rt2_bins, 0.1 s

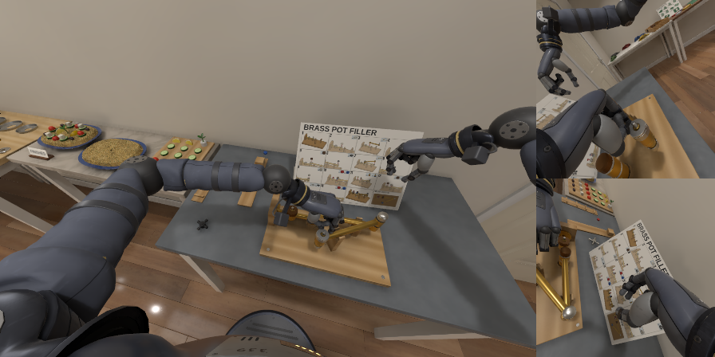R 541 -303 241, 0 0 -100, 70 71 0, 22, tips 15 29 124, 23 66 126, 7 65 125, -10 40 66, -22 39 60. L 390 -123 143, -10 -33 -94, -2 94 -33, 0, tips 21 -44 80, 17 -48 125, 6 -44 74, -10 -40 66, -22 -39 60. Base. Camera 130 10 610, 67 11 -74, 16 -99 0

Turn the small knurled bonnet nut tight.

0 128 128 128 128 128 128 197 128 128 128 128 128 128 128 128 128 128 128 128 128 128 128 124 133 128 128 128 128 255 128 128 128 128 128 128 128 128 128 128 128 128 128 128 128 128 128 128
